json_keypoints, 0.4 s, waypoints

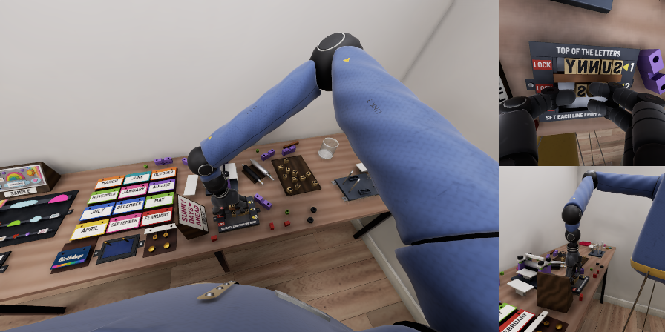R 470 151 44, 8 -16 -98, 37 -91 18, 18, tips 0 -21 158, 15 19 160, -15 20 160. Base. Camera 135 13 755, 66 12 -75, 18 -98 0
{"arm": {"points": [461.0, 169.9, 162.5, 463.3, 167.9, 41.1, 477.5, 133.3, 47.8], "thumb": [0.0, -20.8, 158.2], "index": [15.2, 19.4, 159.9], "middle": [-15.2, 19.9, 160.4]}, "base": [0.0, 0.0, 0.000]}

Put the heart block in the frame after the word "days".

{"arm": {"points": [506.0, 106.2, 189.5, 504.7, 107.9, 68.1, 522.7, 74.9, 73.3], "thumb": [0.0, -21.0, 158.3], "index": [15.2, 19.2, 159.8], "middle": [-15.2, 20.1, 160.3]}}
